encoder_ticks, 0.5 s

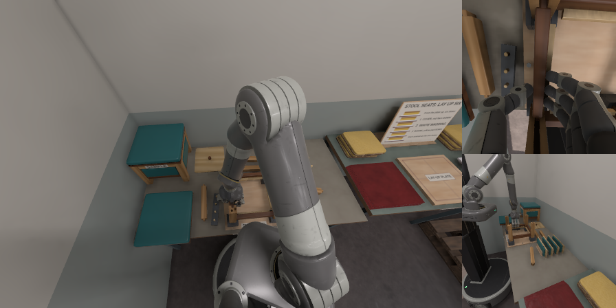R joints -43 38 7 134 -34 11 143, 296 275 108, 1 -2 -100, 40 -92 2, 21, tips 0 -24 176, 30 21 178, 0 21 178, -30 21 178. Torso joints 863. Base. Head 19 55. Camera 9 180 962, 55 18 -82, 32 -95 0
1554,2486,2126,3570,1661,2177,3680,21,0,-24,176,30,21,178,0,21,178,-30,21,178,863,0,0,2048,2259,2669

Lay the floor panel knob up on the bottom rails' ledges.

1639,2395,2218,3589,1661,2276,3622,53,0,-40,176,30,38,178,0,37,179,-30,38,178,863,0,0,2048,2259,2669
